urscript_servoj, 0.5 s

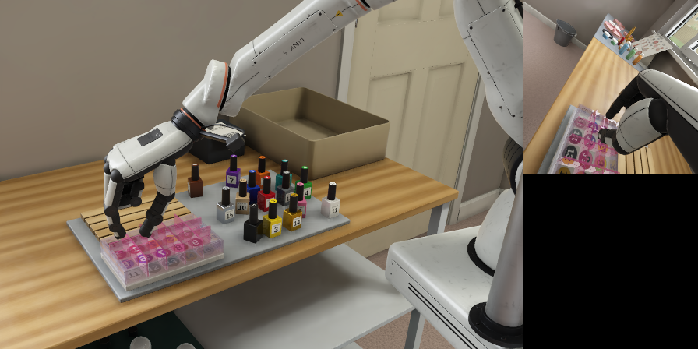R joints -53 27 103 62 34 -109, 356 600 91, 2 17 -99, -8 98 16, 12, tips 22 44 177, 22 89 178, 9 64 94, -15 59 85, -31 58 77. Torso joints 407. Camera -487 717 593, 83 -35 -43, -37 -93 4
servoj([-0.9246, 0.4715, 1.8038, 1.0840, 0.5908, -1.9042])
rq_move(233)
set_thumb([0.022, 0.044, 0.177])
set_index([0.022, 0.089, 0.178])
set_middle([0.009, 0.064, 0.094])
set_ring([-0.015, 0.059, 0.085])
set_little([-0.031, 0.058, 0.077])
set_torso([0.407])

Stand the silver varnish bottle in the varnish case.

servoj([-0.9393, 0.2946, 1.9130, 0.8816, 0.3834, -1.3680])
rq_move(214)
set_thumb([0.021, 0.037, 0.176])
set_index([0.021, 0.096, 0.178])
set_middle([0.009, 0.062, 0.104])
set_ring([-0.015, 0.057, 0.093])
set_little([-0.030, 0.056, 0.084])
